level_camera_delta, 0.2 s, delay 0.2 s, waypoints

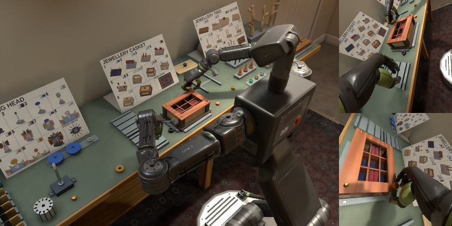R 104 1043 1347, -5 100 4, -97 -4 -24, 14, tips 18 27 107, 18 67 108, 6 44 74, -10 40 64, -21 38 58. L -62 1000 972, 1 100 0, -13 0 -99, 13, tips 15 -33 124, 23 -61 125, 6 -61 126, -9 -40 66, -21 -39 59. Base. Camera 1125, -1 67 75, 100 1 0

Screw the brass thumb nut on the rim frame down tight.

R500500499504422497501t500499502i500500500m500500500r500500501l500500501 L500500500500500500501t500501500i501499501m500500500r500500500l500500500 B500500500
